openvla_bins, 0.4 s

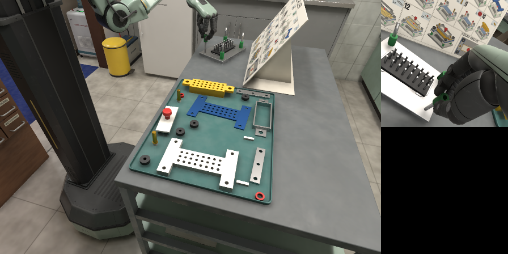R 68 -411 1033, -1 73 68, 76 44 -47, 7, tips 20 43 149, 31 69 150, 8 70 149, -13 52 68. Camera 1370, 1 -74 -68

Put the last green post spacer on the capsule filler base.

128 152 150 128 128 128 0 128 128 128 128 128 128 128 128 128 128 128 128
